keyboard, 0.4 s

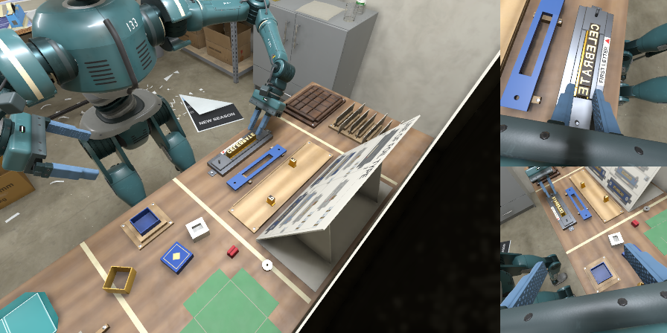R -326 394 370, 65 67 34, 46 0 -89, 110. L 18 624 699, -42 79 -45, -72 0 69, 26. Base. Camera 1534, 0 76 65, 100 0 0

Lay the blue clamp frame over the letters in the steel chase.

L> d6 r29 s61 k5 e1 j5 z27
